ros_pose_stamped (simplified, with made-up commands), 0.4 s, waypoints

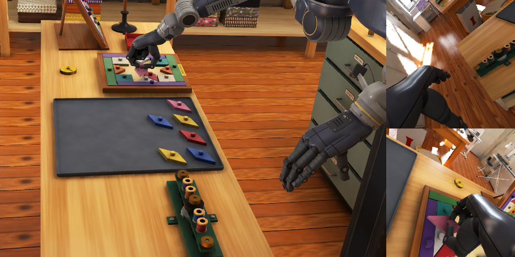R 504 -556 59, 6 -2 -100, 92 -38 6, 3, tips 17 34 106, 19 58 108, 7 45 65, -10 41 58, -21 41 53. L 335 347 251, 0 0 -100, -100 0 0, 96, tips 15 12 123, 21 -106 124, 4 -106 125, -13 -107 122, -28 -104 102. Base. Camera 812 1149 827, -25 -84 -49, -97 23 10
right_pose: {position: {x: 0.5042, y: -0.5556, z: 0.0592}, orientation: {x: 0.831, y: 0.555, z: 0.018, w: 0.024}}
right_gripper: {position: 0.0025}
right_thumb: {thumb_x: 0.0174, thumb_y: 0.0338, thumb_z: 0.1060}
right_index: {index_x: 0.0187, index_y: 0.0579, index_z: 0.1081}
right_middle: {middle_x: 0.0066, middle_y: 0.0448, middle_z: 0.0653}
right_ring: {ring_x: -0.0102, ring_y: 0.0414, ring_z: 0.0585}
right_little: {little_x: -0.0213, little_y: 0.0407, little_z: 0.0530}
left_pose: {position: {x: 0.3352, y: 0.3466, z: 0.2515}, orientation: {x: 0.707, y: -0.707, z: 0.000, w: 0.001}}
left_gripper: {position: 0.0960}
left_thumb: {thumb_x: 0.0150, thumb_y: 0.0120, thumb_z: 0.1231}
left_index: {index_x: 0.0211, index_y: -0.1057, index_z: 0.1242}
left_middle: {middle_x: 0.0040, middle_y: -0.1062, middle_z: 0.1253}
left_ring: {ring_x: -0.0126, ring_y: -0.1069, ring_z: 0.1215}
left_little: {little_x: -0.0282, little_y: -0.1044, little_z: 0.1022}
base: {forward: 0.0000, left: 0.0000, turn_left: 0.000}

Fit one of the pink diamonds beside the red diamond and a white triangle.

right_pose: {position: {x: 0.5059, y: -0.5921, z: 0.0395}, orientation: {x: 0.875, y: 0.483, z: 0.014, w: 0.029}}
right_gripper: {position: 0.0001}
right_thumb: {thumb_x: 0.0175, thumb_y: 0.0364, thumb_z: 0.1046}
right_index: {index_x: 0.0185, index_y: 0.0549, index_z: 0.1067}
right_ring: {ring_x: -0.0104, ring_y: 0.0417, ring_z: 0.0582}
right_little: {little_x: -0.0207, little_y: 0.0406, little_z: 0.0530}
left_pose: {position: {x: 0.3351, y: 0.3467, z: 0.2515}, orientation: {x: 0.707, y: -0.707, z: 0.000, w: 0.001}}
